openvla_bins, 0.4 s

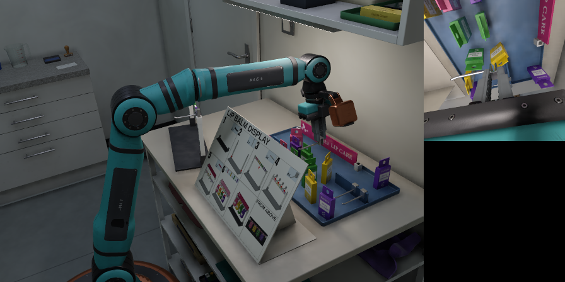R 348 -16 1280, 19 92 35, 89 -31 32, 12. Base. Camera 809, -8 -87 -49

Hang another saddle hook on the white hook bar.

65 95 159 127 129 130 0 128 128 128
